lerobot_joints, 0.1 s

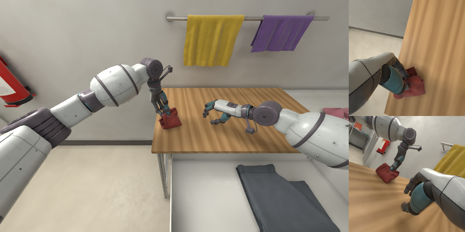R joints 74 65 -54 115 80 -26 -11, 721 -188 220, 32 35 -88, 59 66 47, 30, tips 21 33 153, 30 83 155, 6 84 154. L joints 101 29 -66 85 77 -101 99, 769 41 216, -47 -50 -73, -49 -54 69, 1, tips 21 -48 152, 27 -70 154, 5 -68 153. Torso joints 382. Base. Head 0 42. Camera 236 0 673, 74 0 -67, 0 -100 0
{"right_j1.pos": 74.5, "right_j2.pos": 65.1, "right_j3.pos": -53.6, "right_j4.pos": 114.6, "right_j5.pos": 80.4, "right_j6.pos": -26.1, "right_j7.pos": -10.9, "right_grip.pos": 25, "right_thumb_x.pos": 21.3, "right_thumb_y.pos": 32.6, "right_thumb_z.pos": 153.3, "right_index_x.pos": 29.6, "right_index_y.pos": 83.0, "right_index_z.pos": 154.8, "right_middle_x.pos": 5.6, "right_middle_y.pos": 83.7, "right_middle_z.pos": 154.2, "left_j1.pos": 100.6, "left_j2.pos": 29.0, "left_j3.pos": -65.7, "left_j4.pos": 84.8, "left_j5.pos": 77.0, "left_j6.pos": -101.1, "left_j7.pos": 98.9, "left_grip.pos": 1, "left_thumb_x.pos": 20.5, "left_thumb_y.pos": -48.2, "left_thumb_z.pos": 152.2, "left_index_x.pos": 27.4, "left_index_y.pos": -70.3, "left_index_z.pos": 154.2, "left_middle_x.pos": 5.3, "left_middle_y.pos": -68.4, "left_middle_z.pos": 152.7, "t1.pos": 382.3, "forward.pos": 0.0, "left.pos": 0.0, "turn_left.pos": 0.0, "pan.pos": 0.0, "tilt.pos": 42.1}

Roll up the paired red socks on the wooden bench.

{"right_j1.pos": 74.5, "right_j2.pos": 65.2, "right_j3.pos": -53.6, "right_j4.pos": 114.6, "right_j5.pos": 80.5, "right_j6.pos": -26.1, "right_j7.pos": -10.9, "right_grip.pos": 26, "right_thumb_x.pos": 21.6, "right_thumb_y.pos": 32.7, "right_thumb_z.pos": 152.6, "right_index_x.pos": 29.6, "right_index_y.pos": 83.8, "right_index_z.pos": 154.9, "right_middle_x.pos": 5.7, "right_middle_y.pos": 83.7, "right_middle_z.pos": 154.2, "left_j1.pos": 99.6, "left_j2.pos": 29.2, "left_j3.pos": -64.6, "left_j4.pos": 83.0, "left_j5.pos": 78.6, "left_j6.pos": -100.5, "left_j7.pos": 99.5, "left_grip.pos": 0, "left_thumb_x.pos": 25.8, "left_thumb_y.pos": -77.2, "left_thumb_z.pos": 139.6, "left_index_x.pos": 28.6, "left_index_y.pos": -49.3, "left_index_z.pos": 145.3, "left_middle_x.pos": 6.3, "left_middle_y.pos": -61.1, "left_middle_z.pos": 149.1, "t1.pos": 382.2, "forward.pos": 0.0, "left.pos": -0.1, "turn_left.pos": 0.0, "pan.pos": 0.0, "tilt.pos": 42.1}
